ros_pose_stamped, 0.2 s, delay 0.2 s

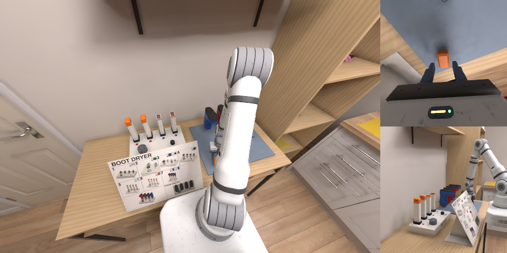R 334 -150 71, -16 6 -98, -36 -93 0, 44. Base. Head -17 47. Camera -1 127 792, 65 -20 -73, -29 -96 0
pose: {position: {x: 0.3339, y: -0.1496, z: 0.0707}, orientation: {x: -0.979, y: 0.184, z: 0.085, w: 0.017}}
gripper: {position: 0.0438}
base: {forward: 0.0000, left: 0.0000, turn_left: 0.000}
head: {pan: -0.297, tilt: 0.821}

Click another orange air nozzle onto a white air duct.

pose: {position: {x: 0.3355, y: -0.1501, z: 0.0409}, orientation: {x: -0.979, y: 0.184, z: 0.086, w: 0.017}}
base: {forward: 0.0002, left: 0.0000, turn_left: 0.000}
